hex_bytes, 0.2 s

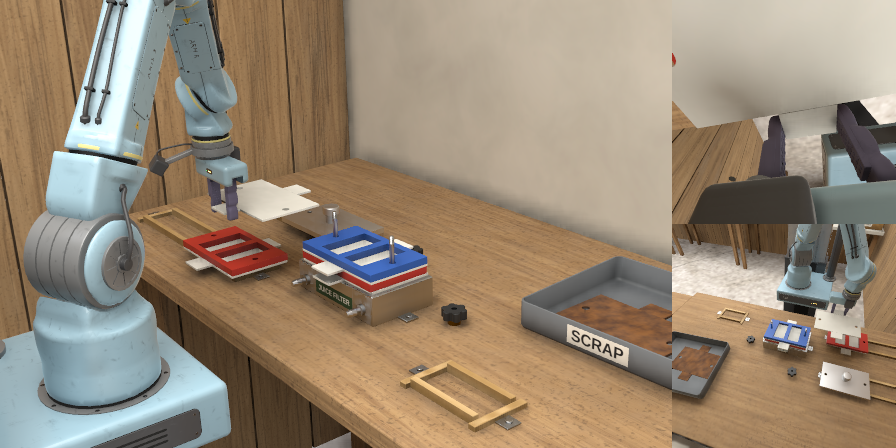R -222 501 1468, 0 100 1, 58 0 -81, 43. Base. Camera 634, -2 35 94, 100 5 0

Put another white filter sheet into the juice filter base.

8AFA0B7888008008008AF800800800
